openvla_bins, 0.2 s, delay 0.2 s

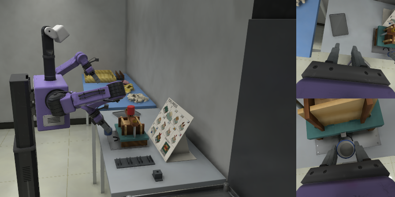R -256 195 1715, 55 75 36, 25 27 -93, 53. L -380 -136 2036, 53 77 36, 23 28 -93, 38. Base. Camera 1526, 3 -96 -27

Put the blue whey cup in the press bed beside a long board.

128 128 128 128 128 128 133 128 128 128 128 128 128 104 128 128 128
